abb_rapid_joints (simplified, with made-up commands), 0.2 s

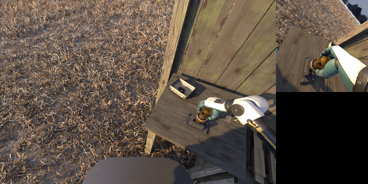R joints -10 57 113 68 -59 -22, 397 -367 139, 0 -1 -100, 79 61 -1, 45, tips 15 17 125, 24 77 125, 6 77 125, -10 40 66, -21 39 60. Torso joints 440. Base. Camera 67 -5 737, 63 1 -78, 1 -100 0
MoveAbsJ [-9.7,56.6,113.5,67.7,-59.0,-21.6], v10, fine, tool0;
g_MoveTo 45.4;
Set_thumb [15.2,16.5,124.7];
Set_index [23.9,77.0,125.3];
Set_middle [5.9,76.7,125.4];
Set_ring [-9.7,40.1,65.6];
Set_little [-21.4,38.8,59.7];
Set_torso [440.3];
Set_base [0.0,0.0,0.0];

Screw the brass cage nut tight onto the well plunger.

MoveAbsJ [1.3,52.5,104.4,81.2,-75.9,-51.0], v300, fine, tool0;
g_MoveTo 45.5;
Set_index [24.3,77.4,125.8];
Set_middle [5.9,76.5,125.4];
Set_ring [-9.7,40.1,65.9];
Set_little [-20.9,38.5,59.0];
Set_base [-0.1,-0.1,0.0];
